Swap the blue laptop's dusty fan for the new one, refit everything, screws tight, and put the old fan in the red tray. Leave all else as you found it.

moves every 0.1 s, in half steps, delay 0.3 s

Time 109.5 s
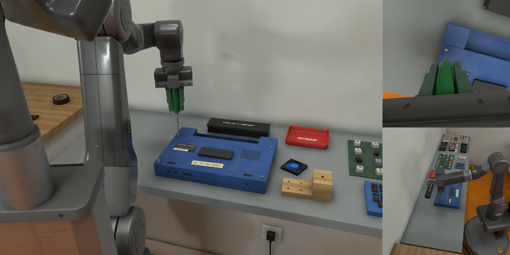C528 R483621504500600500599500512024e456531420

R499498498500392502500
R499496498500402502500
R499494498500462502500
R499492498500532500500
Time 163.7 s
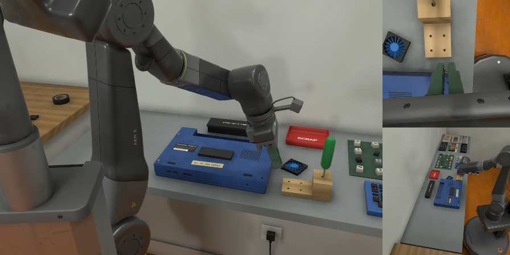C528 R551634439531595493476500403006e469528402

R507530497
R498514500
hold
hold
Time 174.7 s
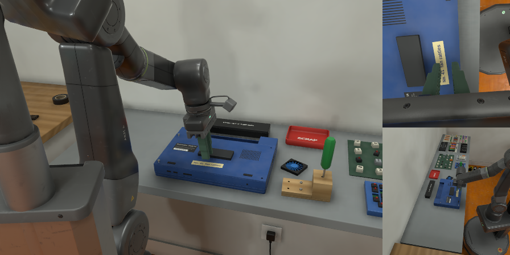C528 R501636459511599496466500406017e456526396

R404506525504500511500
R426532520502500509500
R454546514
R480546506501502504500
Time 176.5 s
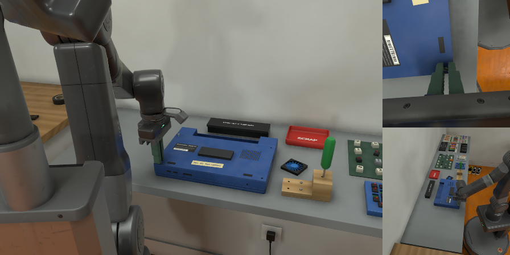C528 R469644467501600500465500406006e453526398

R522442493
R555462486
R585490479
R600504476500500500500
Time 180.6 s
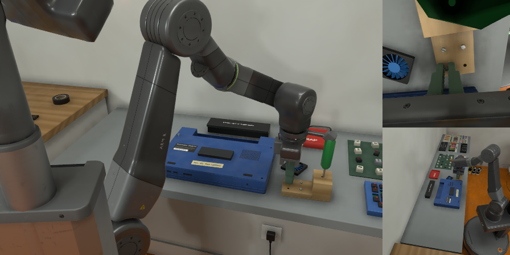C528 R558651446500600500465500406006e491537415

R498488500
R498472500
R486458509
R465450527500498500500
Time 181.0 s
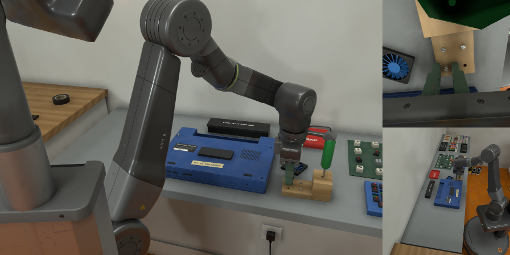C528 R558651446500600500465500406017e491537415

R442458544
R425476556500496500500
R417488563
R417490565500498500500
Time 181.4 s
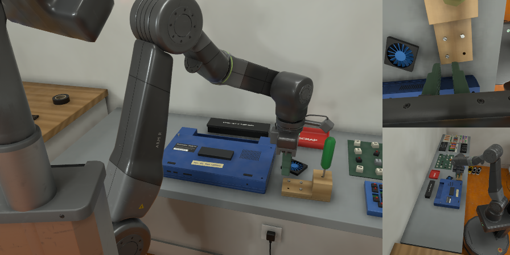C528 R555643449500600500465500406017e485534413

R419488565500496500500
R417490563
R416490562502496500500
R417490565
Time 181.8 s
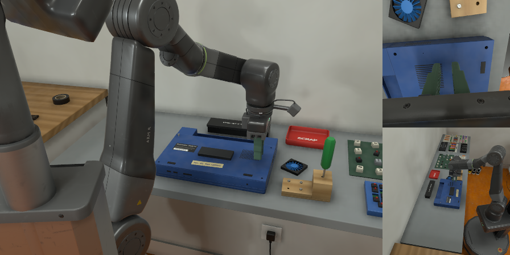C528 R537639462501600500467500405017e475532413

R417490565501498502500
R417490565500496502500
R417490563
R417490563502496500500
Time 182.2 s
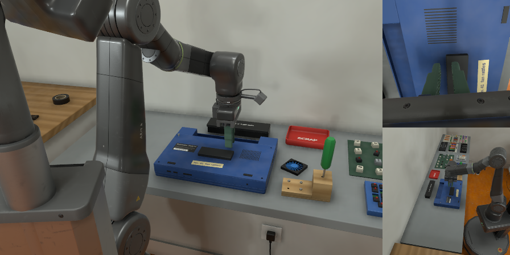C528 R519637476501600500470500405017e468531415

R419490565
R419490565500498500500
R427506557500496500500
R445532541
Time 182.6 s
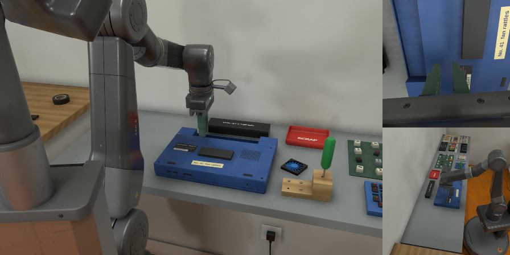C528 R500635490501600500473500404017e462531419

R468546523
R486542509501500502500
R498528500
R500510498
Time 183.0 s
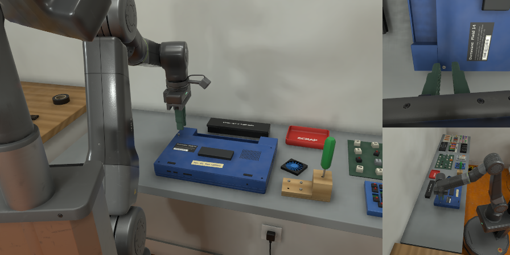C528 R485637503501600499475500403017e458534426

hold
hold
hold
R500500498
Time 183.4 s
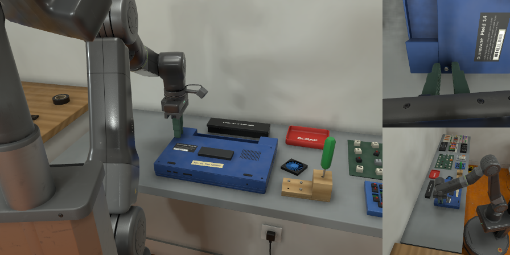C528 R483644504500600500475500403017e458535430

R500500498500500500490
hold
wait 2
R500498498500500500497
hold
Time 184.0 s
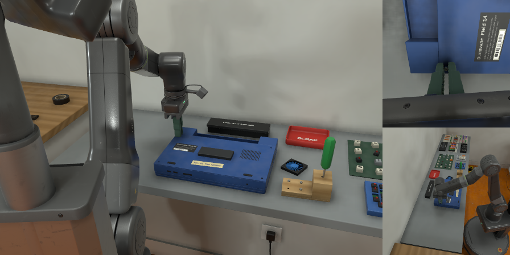C528 R483644504500600500475500403007e458535430

R499496498
R499484498500500500507
R501468496
R511450488
R524442477
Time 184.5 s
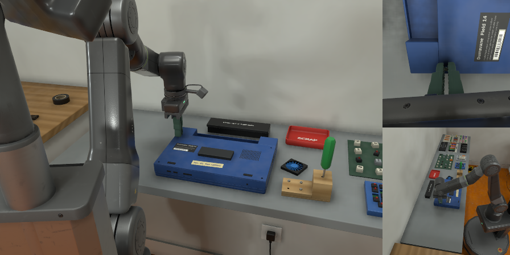C528 R483644504500600500475500403006e458535430

R548462454
R569490434
R579504426
R579508424500500498500
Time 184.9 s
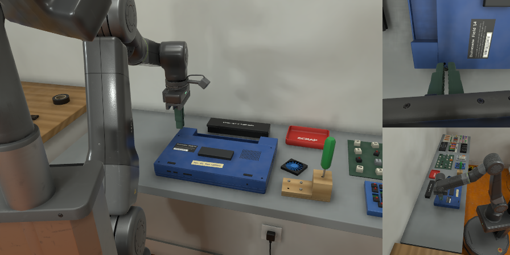C528 R486634502500600500475500403006e458533424

R579508424
R577506424
R577506426
R579506426
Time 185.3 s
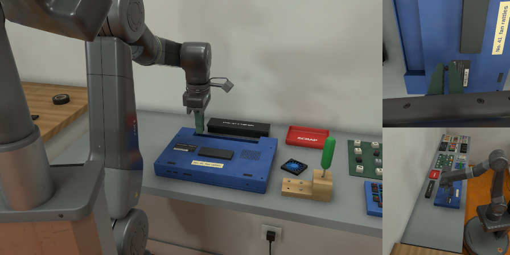C528 R502634487500600500475500403006e462530416

R579508426
R579508426
R579508426
R579506426
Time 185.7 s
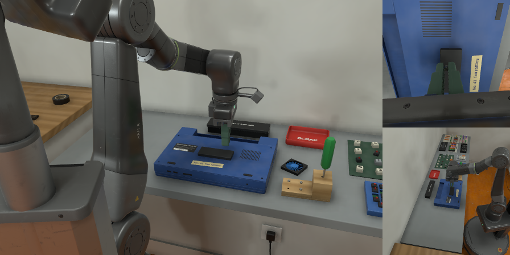C528 R520635471500600500475500403006e467529411

R579506426
R577508428
R569520434
R558532446
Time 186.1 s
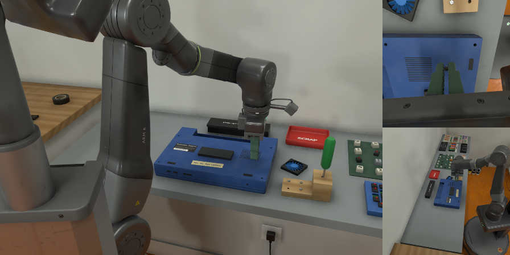C528 R538637454500600500475500403006e474530409

R534538467
R511536488
R498520500
R498504501
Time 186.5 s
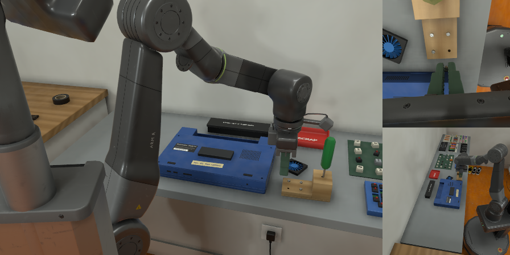C528 R554642440500600500475500403006e483532408

hold
hold
R498506500
R498514500
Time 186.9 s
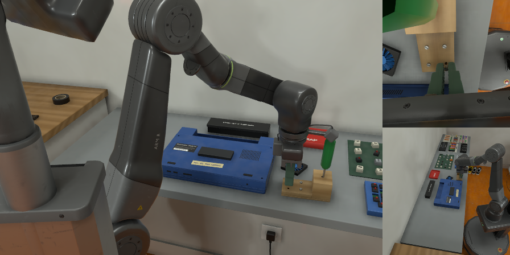C528 R556647439500600500475500403006e486534410

R498514500
R498510500
R498506500
hold
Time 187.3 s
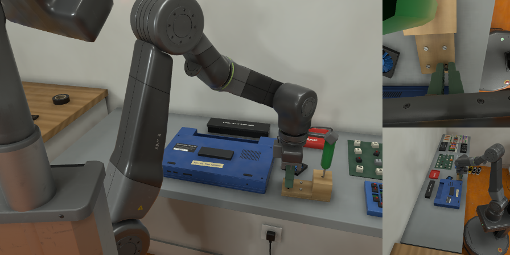C528 R556649439500600500475500403006e487534410

hold
hold
R498502500
R498506500
hold
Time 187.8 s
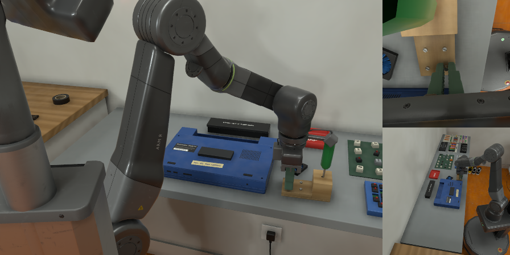C528 R556650439500600500475500403006e488535411

hold
hold
R500498500500500500511
hold
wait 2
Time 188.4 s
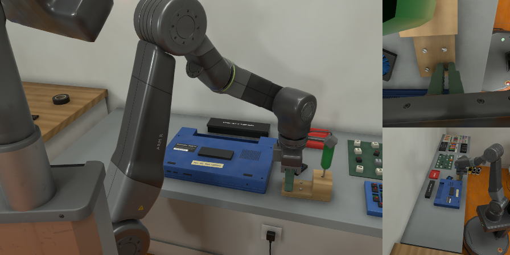C528 R556651439500600500475500403006e488535411

hold
hold
R498490500
R498474500
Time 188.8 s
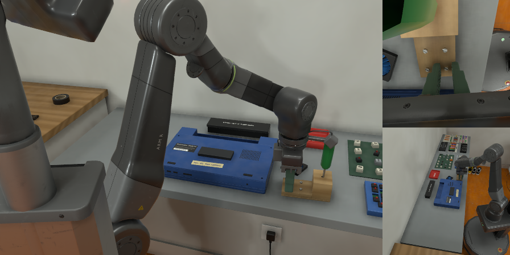C528 R556651439500600500475500403017e489535411

R496452499
R496430501
R485422513
R462430530500502500500
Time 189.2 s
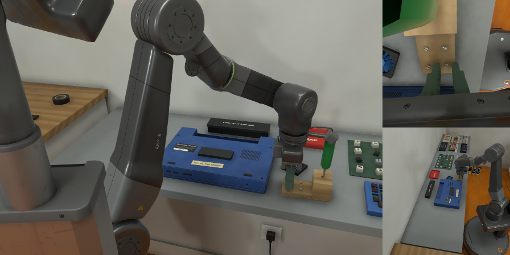C528 R556647439500600500475500403017e487534410

R442448544500504500500
R430468555500504500500
R422482560500504500500
R422486562500506500500
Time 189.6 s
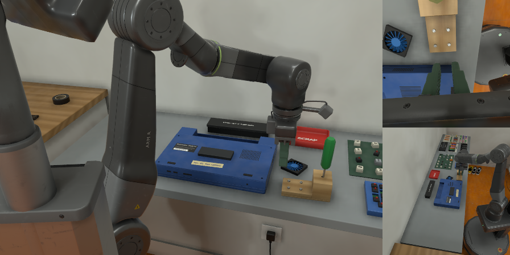C528 R550631443501600500474500404017e478531406

R422486562
R422486562501504502500
R425486558501506502500
R430488553
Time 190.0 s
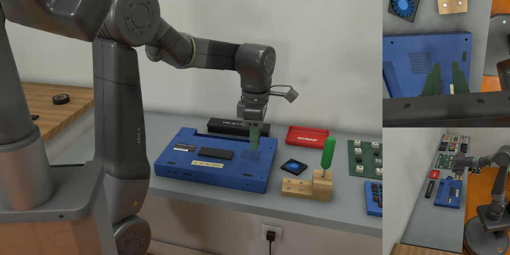C528 R533627456501600500470500405017e469528404

R442490544500502500500
R460492532500502500500
R477494519502502500500
R490498506
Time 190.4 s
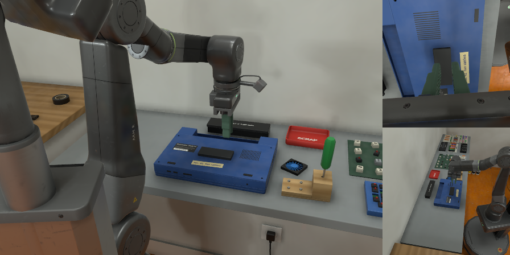C528 R519625467500600500467500405017e463528404

hold
hold
hold
hold
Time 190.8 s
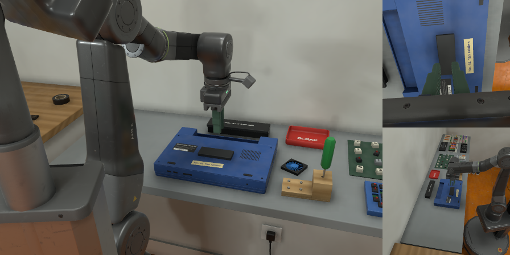C528 R513624472501600500466500406017e462527405

R496512501500500500540
R493524503500500500540
R491530502500500500540
R492532500500500500540
R494534501500500500521
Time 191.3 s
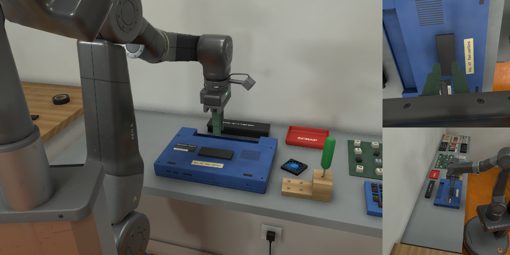C528 R513625472500600500466500406017e462528405

R496532501
R496532501
R496532501
R496530499
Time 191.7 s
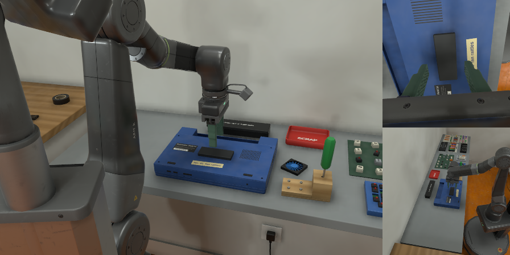C528 R511633473500600500466500406057e463528408

R499528498
R498524500
R498518500
R498510500
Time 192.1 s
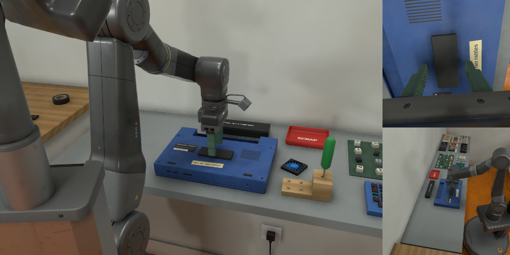C528 R511640473500600500466500406060e464529412

hold
hold
hold
R500498498500500500460
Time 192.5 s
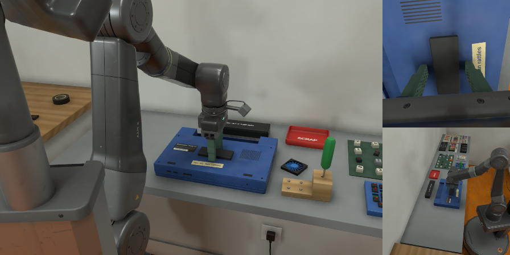C528 R511644473500600500466500406060e465530414

R500498498500500500460
R498498500500500500460
R498500500500500500460
R500500500500500500490
R500500500500500500490
R500498500500500500490
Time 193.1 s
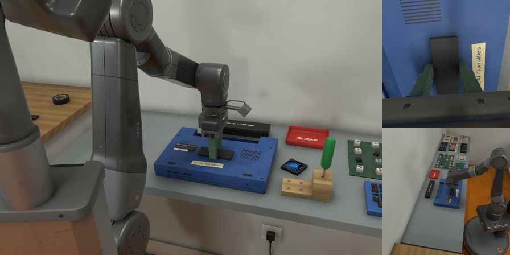C528 R511644473500600500466500406041e465530414

R500494500
R500490500
R500490500
R498492500
R498494500
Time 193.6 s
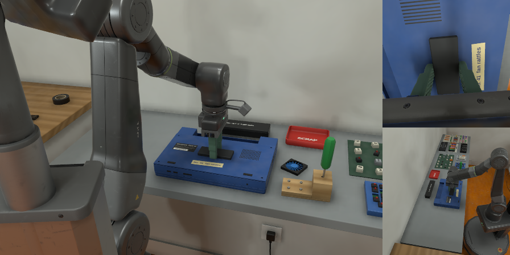C528 R511643473500600499466499406039e465530414

hold
hold
hold
R498480500
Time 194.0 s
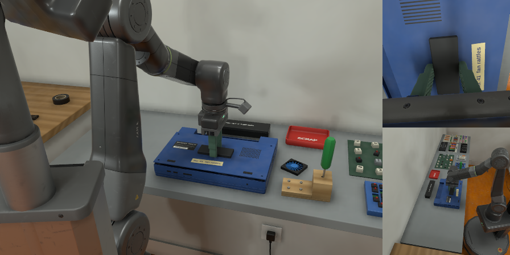C528 R511642473500600500466500406039e465530413

R492460500
R467448509
R438450520
R415468529
R403486535
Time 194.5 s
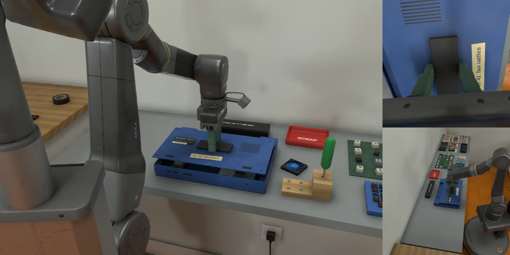C528 R509637474500600500466500406039e464529411

R399496538
R399496538
R399496536
R399496536
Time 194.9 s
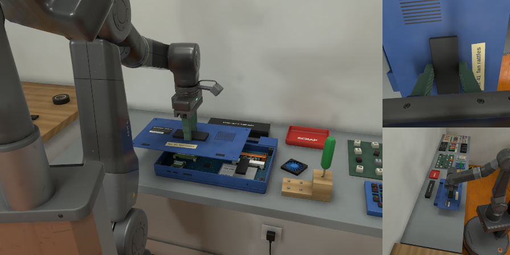C528 R490631480500600499466500406039e458528406

R399496538
R397496537
R397496535
R399496538
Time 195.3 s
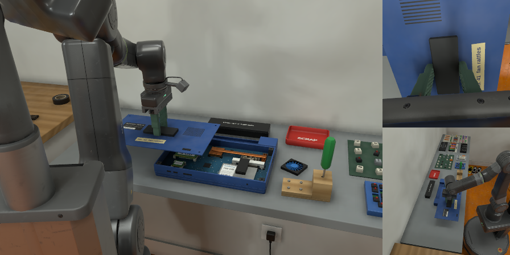C528 R468630488501600500466500406039e453528408

R399496538
R403504537
R419532528
R440562521
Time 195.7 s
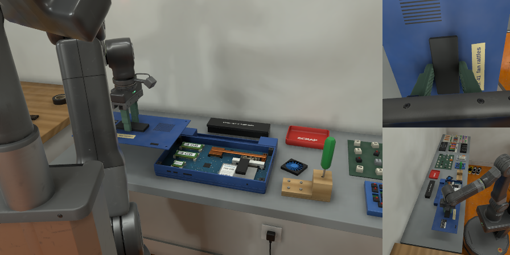C528 R445630496501600499466500406039e447529413

R469582511
R491586502
R502570499
R502544499
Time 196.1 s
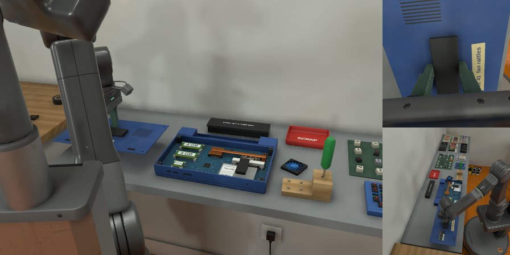C528 R429639502500600500466500406039e440532422

R502520499
hold
hold
hold
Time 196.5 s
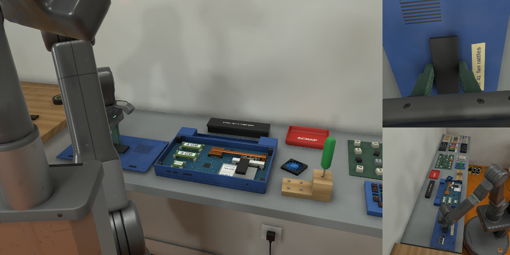C528 R429653502500600500466500406039e437536430

hold
R500500498500500500521
hold
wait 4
R500488498
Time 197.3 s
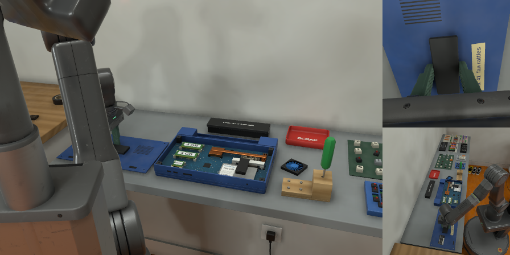C528 R429653502500600500466500406046e437536430

R500470498
R500446498
R502422499
R519416490500492500500
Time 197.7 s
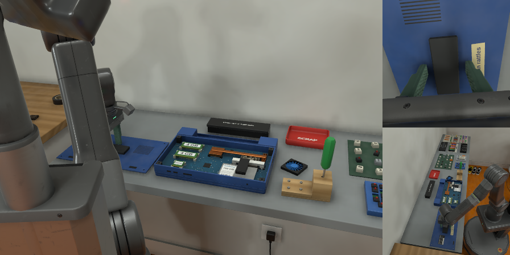C528 R429652502500600500466500406060e437536430

R547428476500478500500
R572450465500466500500
R588478457500460500500
R595494454500456500500
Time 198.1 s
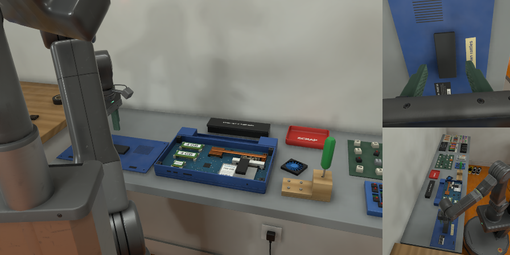C528 R430637501500600500468500405060e440532422

R595498454500454500500
R595498454500454498500
R597498455500456498500
R597498455500456498500
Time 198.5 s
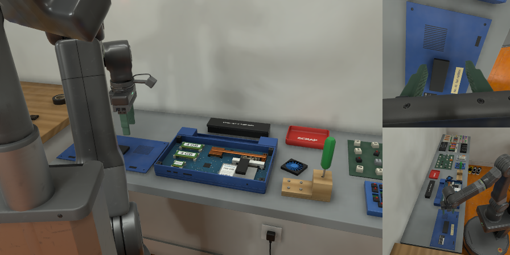C528 R448631493500600500498500400060e448529411

R597498455498454500500
R595498454498454500500
R595498453500456498500
R597498453500456498500
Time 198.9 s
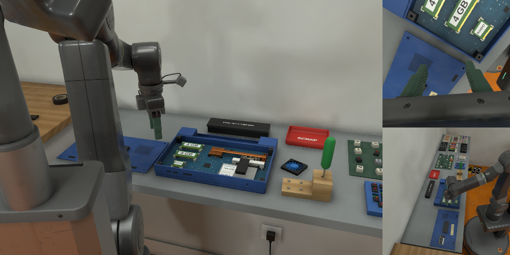C528 R470630484500600501532501405060e453527404

R597498455499454498500
R596498457499454498500
R596498457500454498500
R594498456500456498500
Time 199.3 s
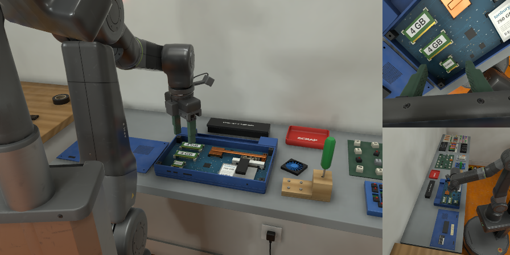C528 R491630474499600500562501422060e456527401

R590500459499460498500
R574500466498466500500
R553498475500474500500
R530498486500486498500
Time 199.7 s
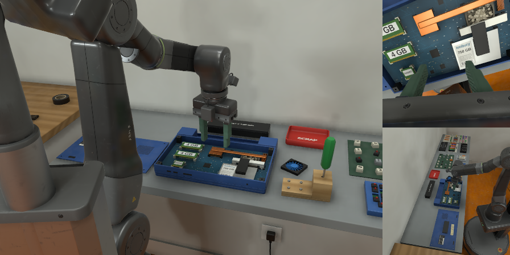C528 R513630464500600501585501448060e461527401

R512498494499494498500
hold
hold
hold
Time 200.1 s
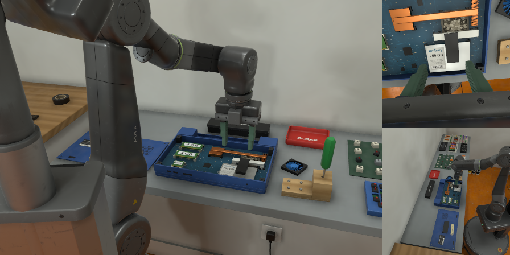C528 R525629459499600501594501465060e465528403

R497512497500500500540
R496524493500500500540
R494528490500502500540
R494528490500502500540
